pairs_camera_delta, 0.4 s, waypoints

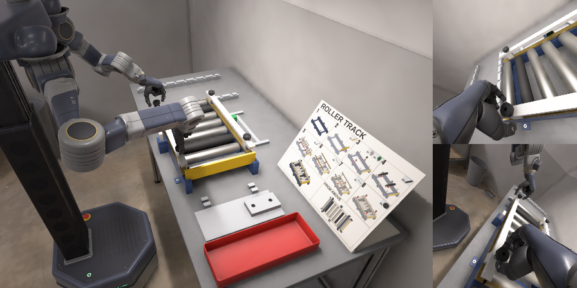R -128 11 1040, 1 79 61, -36 -57 74, 15, tips 16 25 124, 16 65 125, 6 45 63, -10 43 56, -22 42 51. L -270 -192 1334, 2 79 61, -75 41 -51, 33, tips 15 -14 124, 15 -79 126, 7 -44 74, -10 -40 66, -22 -39 60. Base. Camera 794, -1 -79 -61

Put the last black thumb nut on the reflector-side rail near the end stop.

R: position x=+0 y=+3 z=+3 grip=-14 thumb thumb_x=+1 thumb_y=+12 thumb_z=-3 index index_x=+1 index_y=-10 index_z=-3 middle middle_x=+0 middle_y=+0 middle_z=+0 ring ring_x=+0 ring_y=+0 ring_z=+0 little little_x=+1 little_y=-1 little_z=+1 | L: position x=+0 y=-1 z=+0 rotation rx=+0.1 ry=+0.0 rz=+0.4 thumb thumb_x=+0 thumb_y=+0 thumb_z=+1 index index_x=+0 index_y=+0 index_z=+0 middle middle_x=+0 middle_y=+0 middle_z=-1 ring ring_x=+0 ring_y=+0 ring_z=+0 little little_x=+0 little_y=+0 little_z=-1 | base forward=+0 left=+0 turn_left=+0.0
